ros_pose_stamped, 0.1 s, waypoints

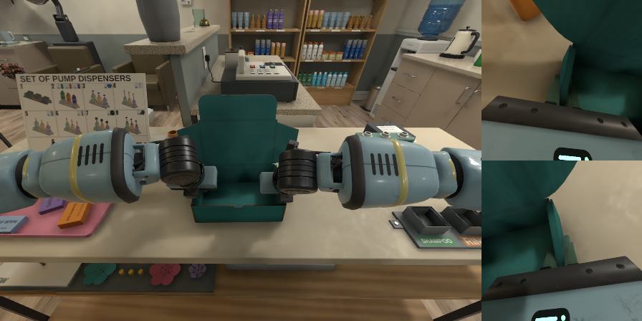R 602 -100 823, 57 1 -82, 1 -100 0, 9. L 601 115 829, 50 1 -87, 1 -100 0, 9. Base. Camera 228 0 1225, 78 0 -62, 0 -100 0
right_pose: {position: {x: 0.6017, y: -0.1004, z: 0.8228}, orientation: {x: -0.955, y: -0.007, z: -0.296, w: 0.003}}
right_gripper: {position: 0.0092}
left_pose: {position: {x: 0.6012, y: 0.1150, z: 0.8285}, orientation: {x: -0.967, y: -0.006, z: -0.256, w: 0.002}}
left_gripper: {position: 0.0088}
base: {forward: 0.0000, left: 0.0000, turn_left: 0.000}

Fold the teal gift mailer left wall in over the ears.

right_pose: {position: {x: 0.6034, y: -0.1018, z: 0.8171}, orientation: {x: -0.949, y: -0.006, z: -0.314, w: -0.003}}
right_gripper: {position: 0.0071}
left_pose: {position: {x: 0.6035, y: 0.1192, z: 0.8210}, orientation: {x: -0.948, y: -0.003, z: -0.320, w: 0.000}}
left_gripper: {position: 0.0064}
base: {forward: 0.0001, left: 0.0004, turn_left: -0.001}
